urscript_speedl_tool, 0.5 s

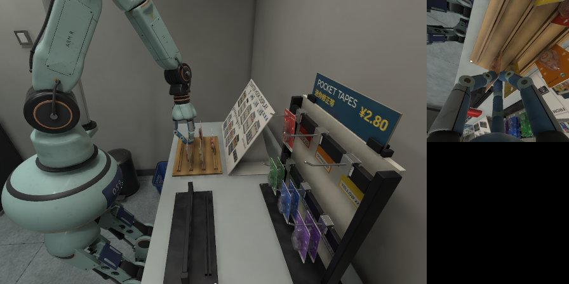R -111 422 701, 8 98 -20, 100 -7 5, 3, tips 0 -11 147, 7 5 148, -8 5 147. Base. Camera 530, -1 53 85, 100 2 0

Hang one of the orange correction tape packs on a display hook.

speedl(in_tool([-0.002, 0.000, -0.006, 0.00, 0.00, 0.00]), a=5)
rq_move(241)
set_thumb([0.000, 0.034, -0.018])
set_index([-0.032, -0.018, -0.027])
set_middle([0.038, -0.022, -0.027])
set_base([0.000, 0.000, 0.000])
